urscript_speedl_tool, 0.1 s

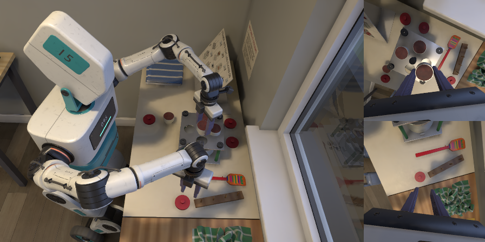R 76 980 444, 0 100 0, 91 0 -42, 40. L 136 940 719, -1 100 1, 51 1 -86, 56. Base. Camera 1172, 4 78 62, 100 -5 0

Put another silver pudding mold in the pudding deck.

speedl(in_tool([0.000, 0.000, 0.000, 0.00, 0.00, 0.00]), a=5) # right
rq_move(175) # right
speedl(in_tool([-0.002, 0.011, 0.135, 0.00, 0.00, 0.00]), a=5) # left
rq_move(162) # left
set_base([0.000, 0.000, 0.00])
